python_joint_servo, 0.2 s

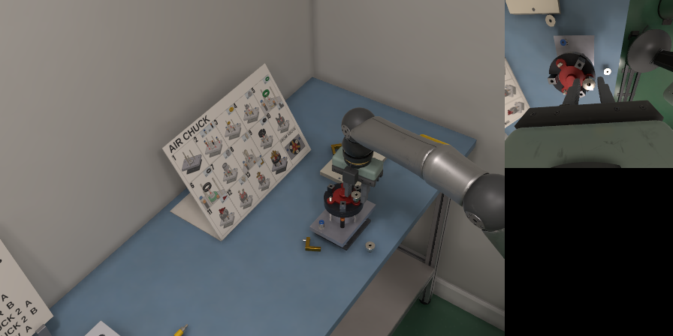R joints -39 33 -38 79 20 74 65, 593 136 153, 0 0 -100, -91 -42 0, 32. Torso joints 435. Base. Camera -197 790 1256, 64 -31 -70, -51 -85 -9
arm.servo_j([-0.672, 0.575, -0.665, 1.387, 0.354, 1.296, 1.134])
arm.gripper.move(0.032)
torso.move(0.435)
base.move(0.000, 0.000, 0.000)

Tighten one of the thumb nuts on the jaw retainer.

arm.servo_j([-0.633, 0.558, -0.600, 1.387, 0.316, 1.288, 0.723])
torso.move(0.434)
